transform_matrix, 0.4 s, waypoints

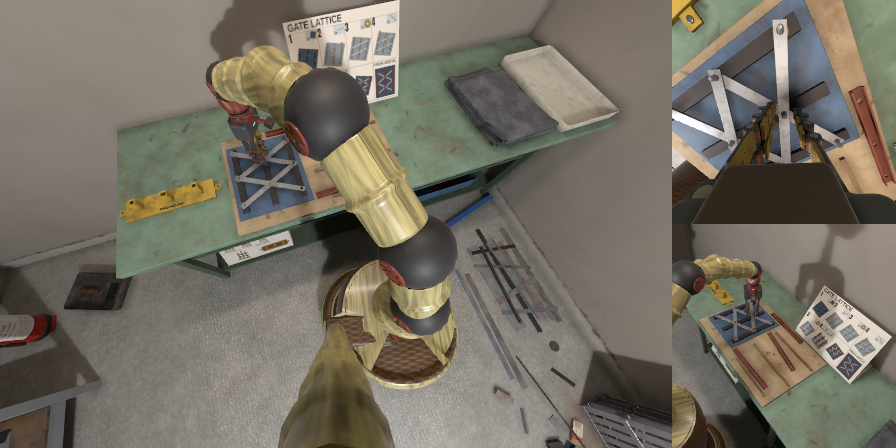R 562 425 53, -1 -2 -100, 97 -22 0, 31. Base. Camera 32 193 714, 36 -2 -93, -6 -100 0
matrix: 0.225 0.974 -0.005 0.562 0.974 -0.225 -0.016 0.425 -0.017 -0.001 -1.000 0.053; gripper: 0.031
base: 0.000 0.000 0.000

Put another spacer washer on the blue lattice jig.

matrix: 0.257 0.964 0.066 0.568 0.965 -0.260 0.037 0.420 0.053 0.054 -0.997 0.095; gripper: 0.032
